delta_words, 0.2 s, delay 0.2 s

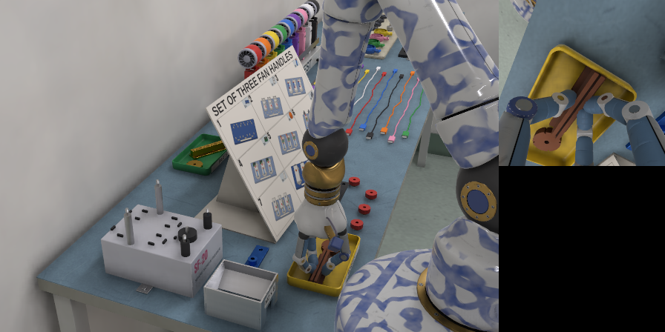R 124 688 858, 1 100 0, -94 0 35, 6, tips 0 -15 146, 5 8 142, -6 7 143. Base. Camera 714, 0 49 87, 100 0 0

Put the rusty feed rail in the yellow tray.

R right 1 down 1 tipaway 0 close 6t500500500i500499500m500499500 B500500500
